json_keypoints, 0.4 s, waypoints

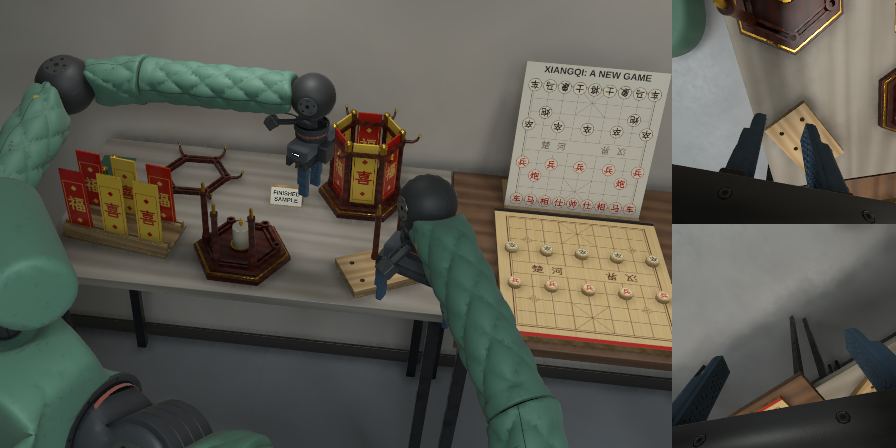R 499 -435 300, 0 -1 -100, 0 100 -1, 110. L 755 -75 239, 0 1 -100, 100 0 0, 34. Base. Camera -433 -790 1256, 68 37 -63, 51 -86 4
{"right": {"points": [499.8, -433.9, 419.6, 499.3, -499.6, 299.9, 499.3, -369.6, 299.2]}, "left": {"points": [755.4, -76.0, 359.5, 782.0, -75.3, 239.3, 727.7, -75.3, 239.6]}, "base": [0.0, 0.0, 0.000]}

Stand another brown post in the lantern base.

{"right": {"points": [499.0, -434.0, 419.5, 498.6, -499.6, 299.9, 498.6, -369.6, 299.2]}, "left": {"points": [848.7, -178.4, 337.3, 876.0, -178.3, 217.3, 821.8, -178.3, 217.2]}, "base": [0.0, 0.0, -0.001]}
